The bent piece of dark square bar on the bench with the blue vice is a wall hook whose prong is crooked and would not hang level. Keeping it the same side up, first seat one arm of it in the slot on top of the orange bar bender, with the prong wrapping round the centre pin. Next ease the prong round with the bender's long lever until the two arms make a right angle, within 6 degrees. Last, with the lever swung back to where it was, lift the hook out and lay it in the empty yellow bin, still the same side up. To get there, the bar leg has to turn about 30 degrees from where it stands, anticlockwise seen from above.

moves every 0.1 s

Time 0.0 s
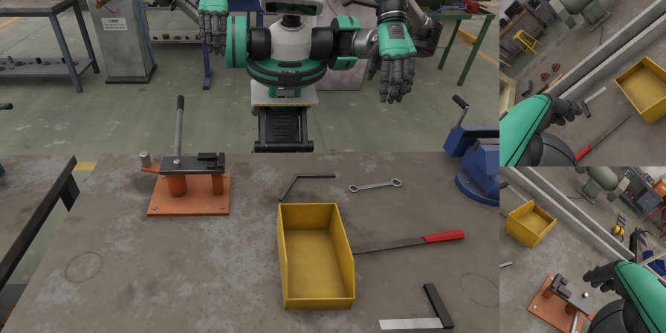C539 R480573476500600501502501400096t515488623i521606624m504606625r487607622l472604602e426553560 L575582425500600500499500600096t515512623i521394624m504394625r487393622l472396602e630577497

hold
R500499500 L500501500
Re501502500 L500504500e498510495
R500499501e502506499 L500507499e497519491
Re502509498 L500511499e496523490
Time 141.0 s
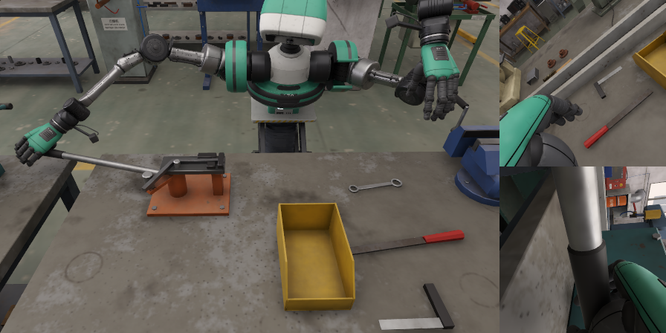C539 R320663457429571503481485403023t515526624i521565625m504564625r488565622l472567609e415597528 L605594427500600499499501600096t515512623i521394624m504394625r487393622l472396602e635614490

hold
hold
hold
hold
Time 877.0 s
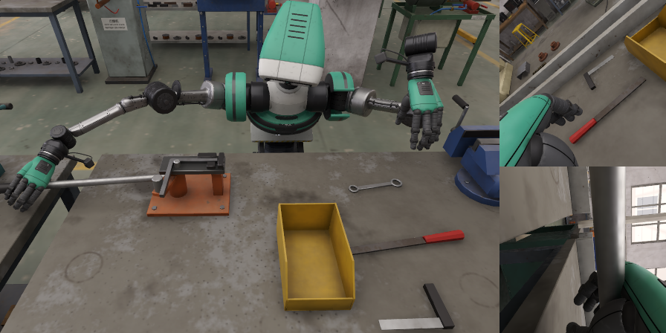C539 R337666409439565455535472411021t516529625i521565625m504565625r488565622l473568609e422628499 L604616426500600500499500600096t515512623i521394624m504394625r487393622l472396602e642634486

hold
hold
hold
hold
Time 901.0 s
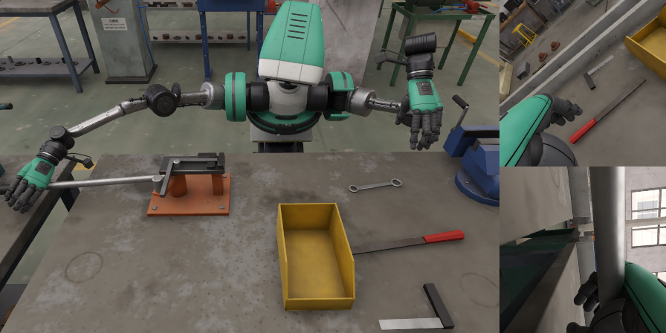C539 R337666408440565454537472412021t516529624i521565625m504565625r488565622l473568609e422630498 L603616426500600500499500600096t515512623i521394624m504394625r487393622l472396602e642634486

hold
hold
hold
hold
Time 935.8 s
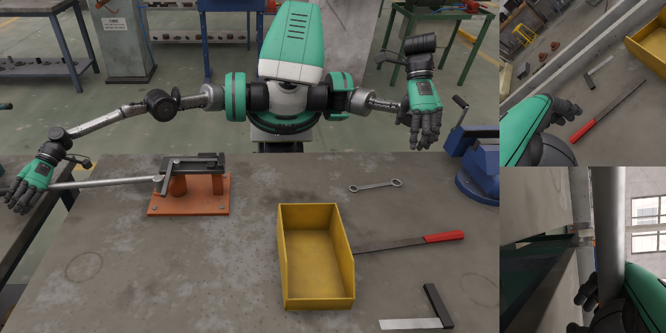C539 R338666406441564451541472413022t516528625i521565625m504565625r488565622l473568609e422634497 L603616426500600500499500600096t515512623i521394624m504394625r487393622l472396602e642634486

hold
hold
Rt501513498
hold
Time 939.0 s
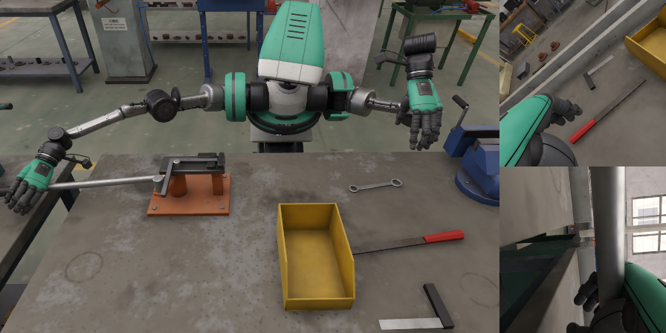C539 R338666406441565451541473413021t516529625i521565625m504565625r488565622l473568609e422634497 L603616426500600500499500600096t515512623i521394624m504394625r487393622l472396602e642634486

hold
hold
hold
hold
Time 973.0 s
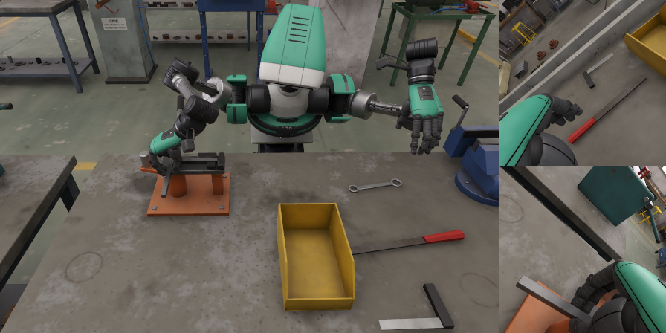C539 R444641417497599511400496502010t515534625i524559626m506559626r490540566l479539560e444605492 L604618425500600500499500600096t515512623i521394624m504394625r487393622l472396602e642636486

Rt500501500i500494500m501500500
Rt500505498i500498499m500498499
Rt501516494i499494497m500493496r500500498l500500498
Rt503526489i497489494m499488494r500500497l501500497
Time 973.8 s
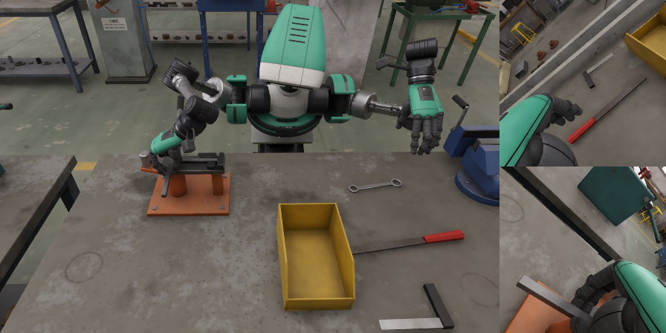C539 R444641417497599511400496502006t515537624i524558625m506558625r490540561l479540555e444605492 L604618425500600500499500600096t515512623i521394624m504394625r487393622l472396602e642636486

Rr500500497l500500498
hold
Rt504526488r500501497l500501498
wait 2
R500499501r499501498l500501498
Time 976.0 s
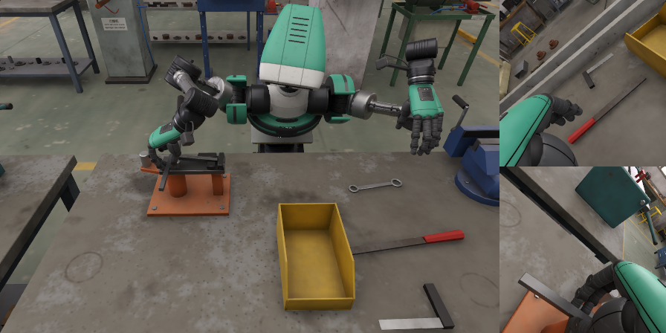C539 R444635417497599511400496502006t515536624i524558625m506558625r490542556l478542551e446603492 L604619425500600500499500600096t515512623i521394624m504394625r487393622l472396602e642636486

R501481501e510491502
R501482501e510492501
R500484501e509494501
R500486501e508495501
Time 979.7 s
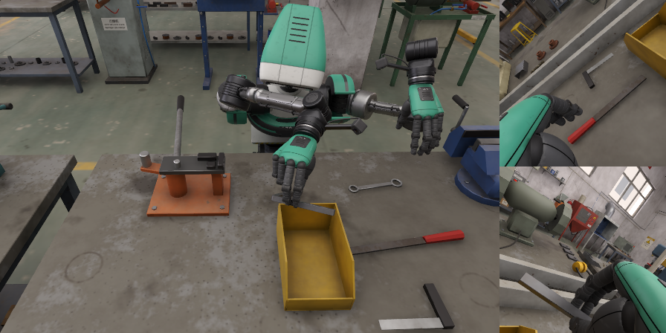C539 R525619366485586451458450424006t515536624i524557625m506557625r490543556l478542551e491611475 L604619425500600500499500600096t515512623i521394624m504394625r487393622l472396602e642636486

R528501488497491503500e523520494
R521501490497493502500e520516496
R515499493498495501500e518512499
R508499496499497501500
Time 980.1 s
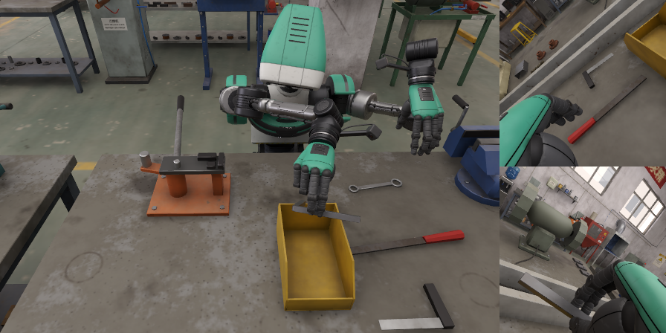C539 R535620361488584447468446422006t515536624i524557625m506557625r490543556l478542551e501619473 L604619425500600500499500600096t515512623i521394624m504394625r487393622l472396602e642636486

hold
hold
hold
hold
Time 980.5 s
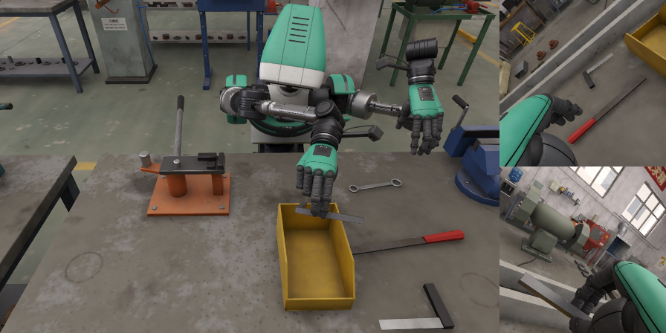C539 R535620360488584446470445422006t515536624i524557625m506557625r490543556l478542551e502619473 L604618425500600500499500600096t515512623i521394624m504394625r487393622l472396602e642636486

hold
R500506503500501501500
R500514503500501502500
R501520500500501503500
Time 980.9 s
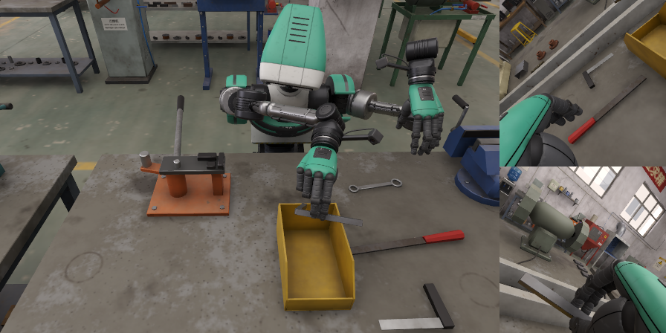C539 R536622361486583446470445422006t515536624i524557625m506557625r490543556l478542551e499620472 L604618425500600500499500600096t515512623i521394624m504394625r487393622l472396602e642636486

R501522498500502503500
R501523499501502503500e500512494
R501523500501502502500
R499523500502503502500
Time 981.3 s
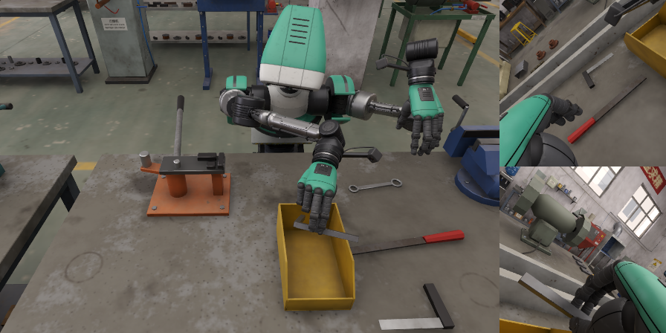C539 R536634360481583447470444423006t515536624i524557625m506557625r490543556l478542551e498624470 L604619425500600501499499600096t515512623i521394624m504394625r487393622l472396602e642636485

R498521500503503502500
R498521501504502501500
R497522501504502501500
R497523500505502501500
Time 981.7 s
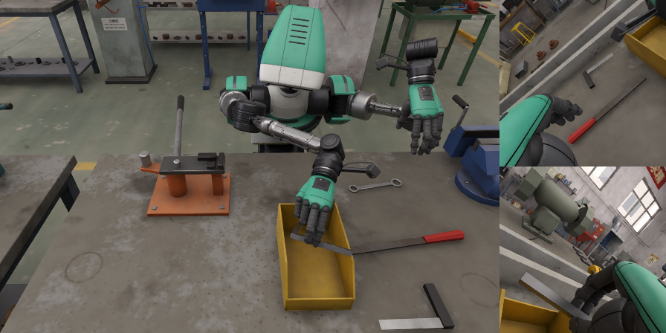C539 R535643360478585452468447421006t515536624i524557625m506557625r490543556l478542551e499628469 L604618425500600500499500600096t515512623i521394624m504394625r487393622l472396602e642636485

R498521500505501501500
R500517500505500501500 L500499501
R500512500504499502500
R500510499504498501500
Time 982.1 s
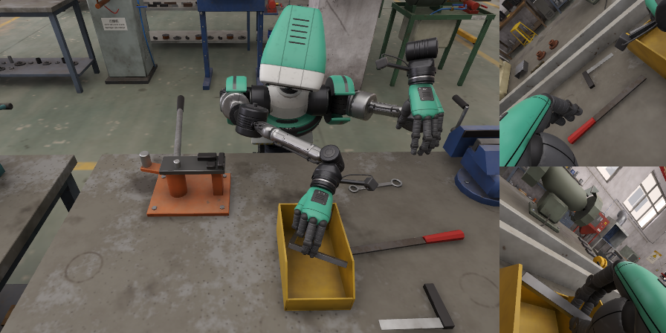C539 R534652359476587458469452418006t515536624i524557625m506557625r490543556l478542551e501631468 L604618425500600500499500600096t515512623i521394624m504394625r487393622l472396602e642636485

R500509499504497501500
R500509499503497501500
R499509499503498501500
R499509498503498500500
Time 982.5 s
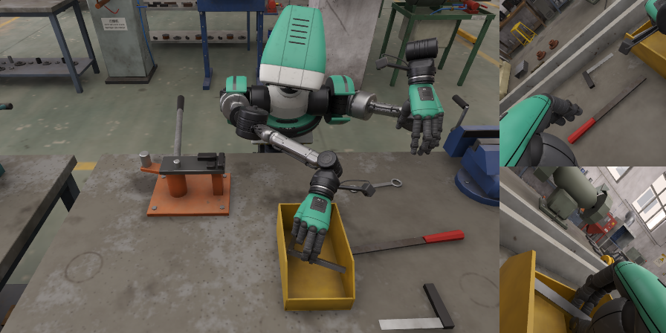C539 R534657359476589461472456415006t515536624i524557625m506557625r490543556l478542551e501633468 L604618425500600500499500600096t515512623i521394624m504394625r487393622l472396602e642636485

R500510499503497500500
R500510499503498499500
R499510499503498499500
R500510499502498499500
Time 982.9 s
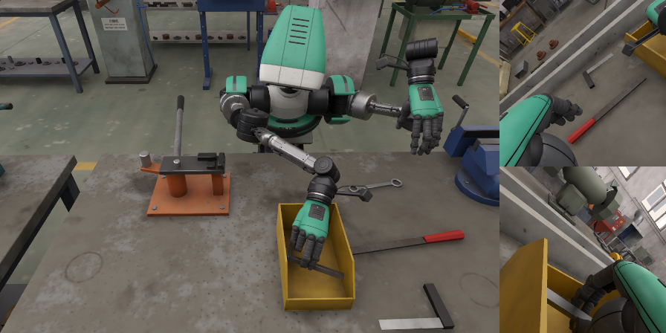C539 R534662358478591465475460412006t515536624i524557625m506557625r490543556l478542551e501635467 L604618425500600500499500600096t515512623i521394624m504394625r487393622l472396602e642636485

R500509499502499499500
R500505499
hold
hold
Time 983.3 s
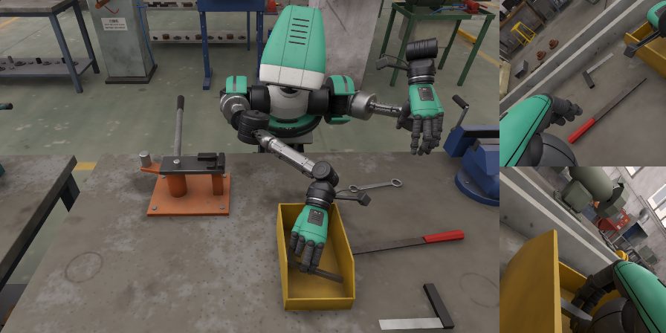C539 R534665357479592467475462411006t515537624i524558625m506558625r490543556l478542551e502637467 L604618425500600500499500600096t515512623i521394624m504394625r487393622l472396602e642636485

hold
R500500501
R500502500500499500500
R499503500
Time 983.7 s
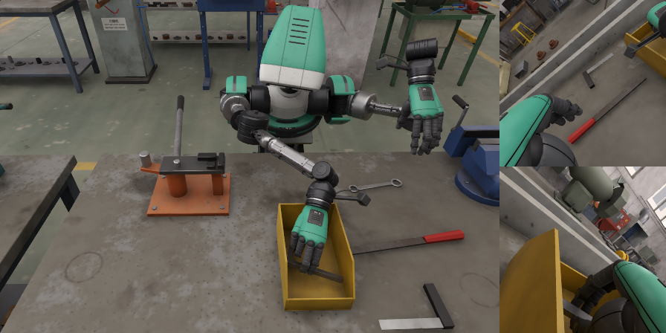C539 R534665357480592467476462411006t515537624i524558625m506558625r490543556l478542551e502637467 L604618425500600500499500600096t515512623i521394624m504394625r487393622l472396602e642636485

R499504499501499499500
R500504499
R501504500501499499500
R500503500
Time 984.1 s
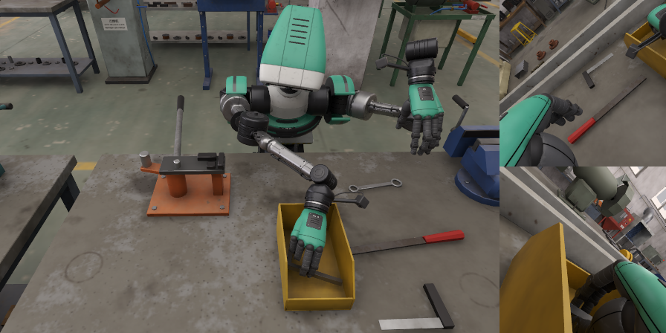C539 R534667357481593468476464410006t515537624i524558625m506559626r490543556l478542551e502638467 L604618425500600500499500600096t515512623i521394624m504394625r487393622l472396602e642636485

R499503500500499499500
R500504499
R500504499500500499500t503524489m499486492
R500504499501500499500
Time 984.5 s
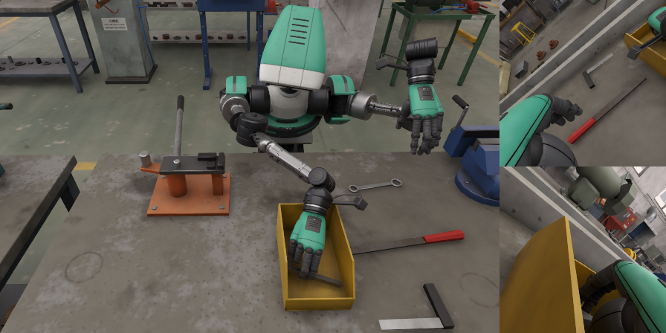C539 R534669357482593468477465409006t515538623i524558626m506559626r490543556l478542551e501639467 L604618425500600500499500600096t515512623i521394624m504394625r487393622l472396602e642636485

R500503499501499499500
R500504500500499499500
R499504500500499499500
R499505499
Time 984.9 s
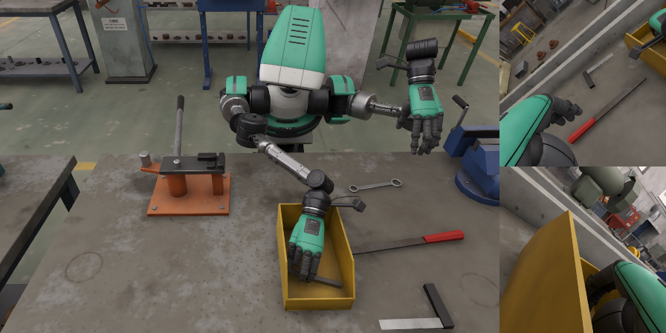C539 R534672356484594470477467409006t515538623i524559626m506560626r490543556l478542551e501640466 L604618425500600500499500600096t515512623i521394624m504394625r487393622l472396602e642636485

R500504499500500499500t503522491i497484494m499484492
R500505500
R500499500
Ri497483493m499483491
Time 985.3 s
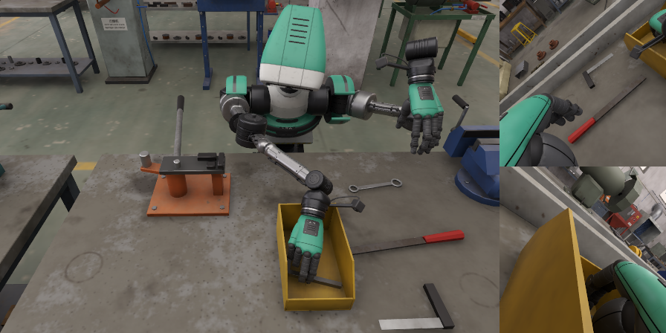C539 R534672357485594470477467408006t515539623i524560626m506560626r490543556l478542551e500640466 L604618425500600500499500600096t515512623i521394624m504394625r487393622l472396602e642636485

hold
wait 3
R500500500t501512496i498491497m499490495
Rt500501500i500499500m500499500
Rt500499500i500501500m500501500
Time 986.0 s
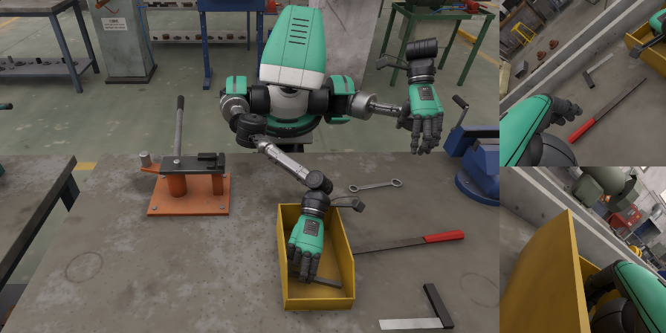C539 R534672356485594470477467408008t515538623i524561626m507561627r490543556l478542551e501640466 L604618425500600500499500600096t515512623i521394624m504394625r487393622l472396602e642636485

Rt500498500i500501500m500501500
Rt500497500i500501499m500501499
Rt500496500i500502499m500502499
Rt500491501i500505499m500505499r500498502l500499501
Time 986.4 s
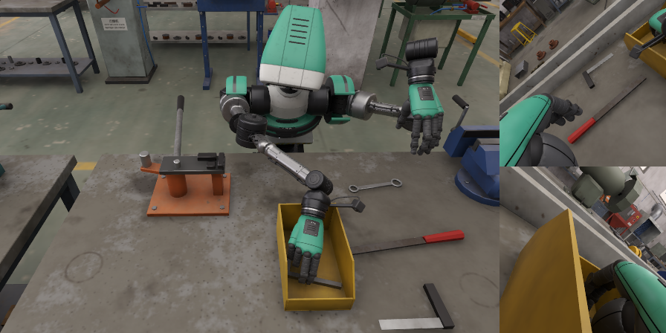C539 R534672356485594470477467409011t515537622i524563626m507563626r490542556l478542551e501640466 L604618425500600500499500600096t515512623i521394624m504394625r487393622l472396602e642636485

Rt500489501i499504499m500503499r500498506l501498505
Rt500488502i499502500r500500505l500499504
Rt500488502r500500503l500499503
Rt500489503r500500502l501498503
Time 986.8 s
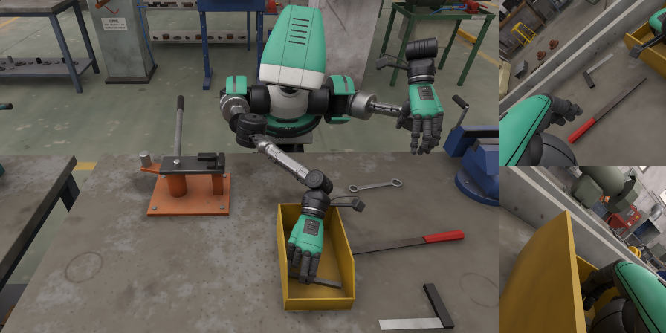C539 R534671356485594469477467409020t515531623i523566625m507566625r490541561l478540555e501640466 L604618425500600500499500600096t515512623i521394624m504394625r487393622l472396602e642636485

Rt500489503i500499500r500500502
Rt500489503r500500502l501499502
Rt500489502r500500502l500500501
Rt500489502r500500502l500500501
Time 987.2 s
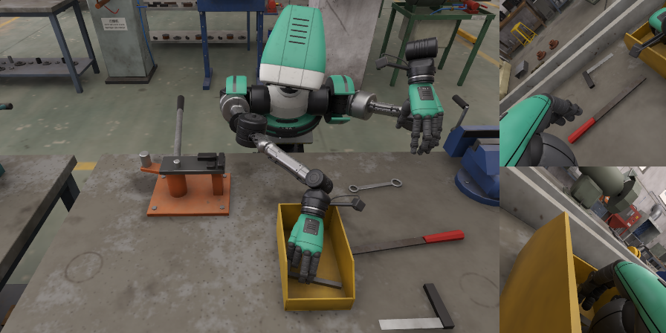C539 R534671356485594469477467409021t515530624i523565625m507566625r490541564l479538558e501639466 L604618425500600500499500600096t515512623i521394624m504394625r487393622l472396602e642636485

R501501500500500501500t500488502r500500502l500501501
R502496501499501502500
R502490502498502503500l500501501
R501484503497502504500
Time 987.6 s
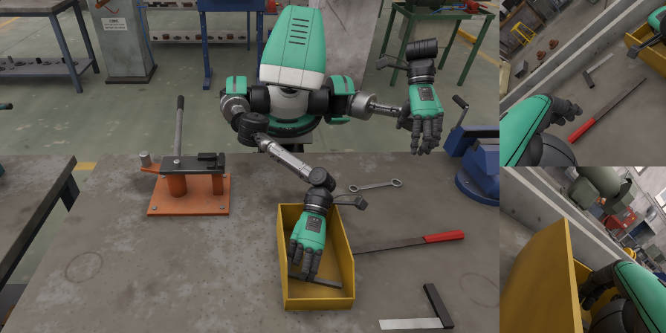C539 R534669357483593469476465409030t515520626i523565625m507566625r490541566l479539559e502639467 L604619425500600500499500600096t515512623i521394624m504394625r487393622l472396602e642636485

R501477504496502503500t500504499
R500472505494504503500t500509499
R501469506493505502500t500509499
R501468506491506500500t500505499r500499500e497491501
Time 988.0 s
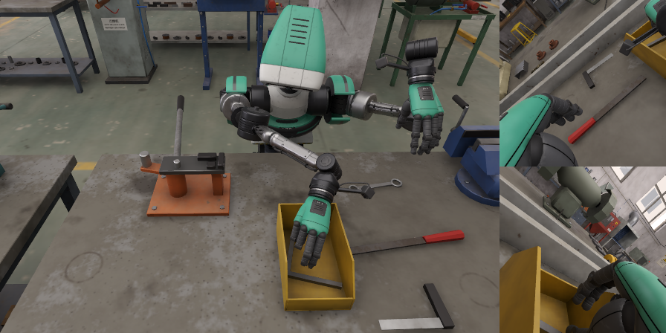C539 R534656358476589461473455415024t515527625i523565625m507566625r490541566l478539559e502634468 L604618425500600500499500600096t515512623i521394624m504394625r487393622l472396602e642636485

R501468506491505498500
R500468505492503498500
R501466506493500498500t500498500i500502500m500502500
R501463509494498497500
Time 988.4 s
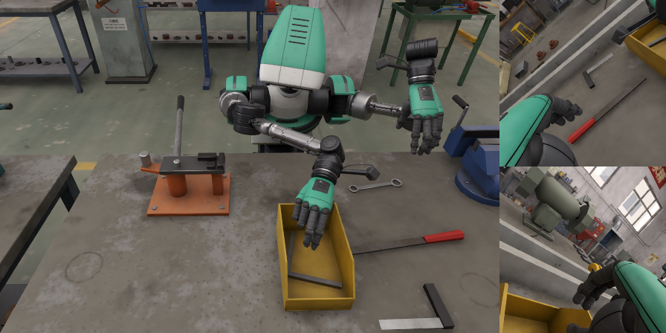C539 R535642360478585451469447421024t515527624i523566625m507567625r490540566l478539560e499629468 L604618425500600500499500600096t515512623i521394624m504394625r487393622l472396602e642636485

R500462514496497497500t500495500i500505500m500505500
R496463520499497497500t500491500i500510500m500509500
R491466525501498496500t500488500i500512500m500512500
R485471530504500496500
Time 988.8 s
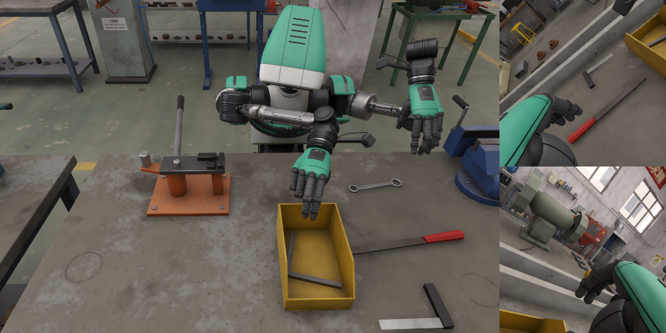C539 R533627369484585449468447421046t515517625i523577625m507578625r490540566l478539560e488620470 L604618425500600500499500600096t515512623i521394624m504394625r487393622l472396602e642636485

R481475534506501497500
R479478535507501497500
R479480535508501497500
R480483532508501497500
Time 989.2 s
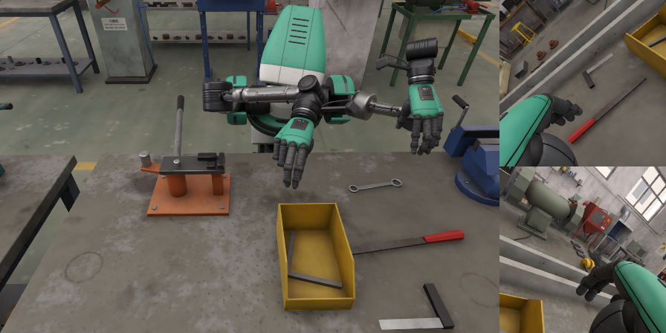C539 R525618382487589457465455418051t515514625i523580625m507580625r490540566l478539560e475613473 L604618425500600500499500600096t515512623i521394624m504394625r487393622l472396602e642636485

R483486527507501497500
R487489520505501498500
R492493513503501499500
R497497506
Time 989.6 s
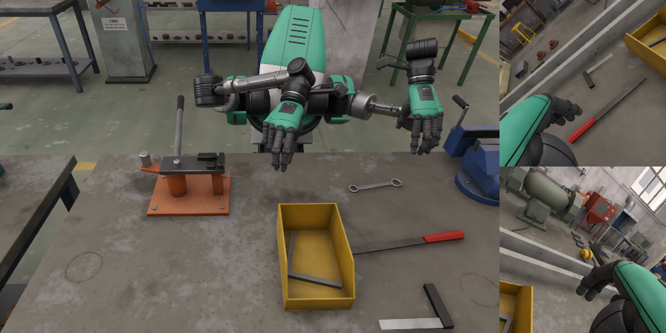C539 R520613392489592463463462416051t515514625i523580625m507580625r490540566l478539560e468611476 L604618425500600500499500600096t515512623i521394624m504394625r487393622l472396602e642636485

R499499501501500500500
R500500500
hold
hold
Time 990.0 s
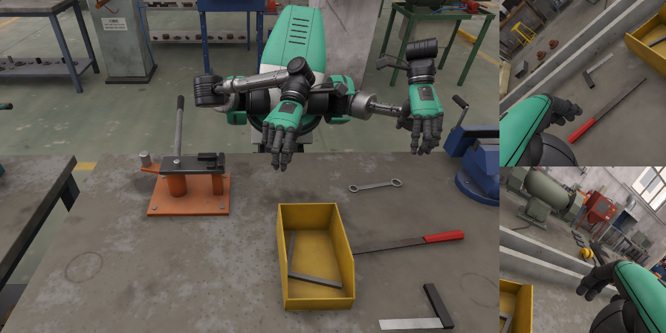C539 R520614392489592463463462415051t515514625i523580625m507580625r490540566l478539560e468610476 L604618425500600500499500600096t515512623i521394624m504394625r487393622l472396602e642636485

hold
hold
hold
hold
